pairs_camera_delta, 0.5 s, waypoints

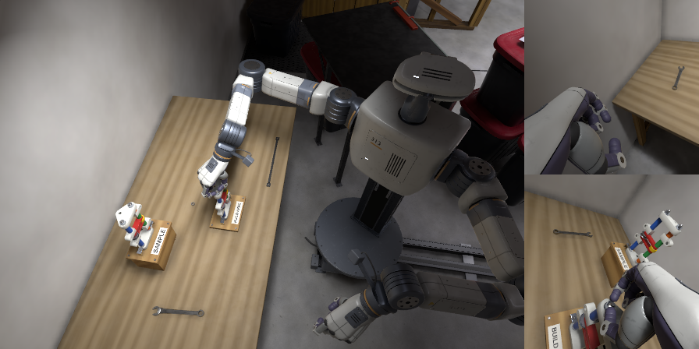R -152 62 1126, 5 63 77, -77 52 -38, 3, tips 18 34 106, 18 59 108, 6 44 67, -10 41 60, -21 40 54. L 153 343 822, -24 33 91, 71 -58 40, 14, tips 17 -26 107, 17 -68 108, 6 -43 74, -10 -40 66, -22 -39 60. Base. Camera 1157, -4 -56 -83

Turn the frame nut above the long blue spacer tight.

R: position x=+0 y=+0 z=+0 rotation rx=+0.5 ry=-0.1 rz=+0.1 grip=+1 thumb thumb_x=-11 thumb_y=+0 thumb_z=+0 index index_x=+11 index_y=+0 index_z=+0 middle middle_x=+0 middle_y=+0 middle_z=+4 ring ring_x=+0 ring_y=+0 ring_z=+4 little little_x=+0 little_y=-1 little_z=+3 | L: position x=+0 y=+0 z=+0 grip=+1 thumb thumb_x=+0 thumb_y=+0 thumb_z=+0 index index_x=+0 index_y=+0 index_z=+0 middle middle_x=+0 middle_y=+0 middle_z=+0 ring ring_x=+0 ring_y=+0 ring_z=+0 little little_x=+0 little_y=+0 little_z=+0 | base forward=+0 left=+0 turn_left=+0.0
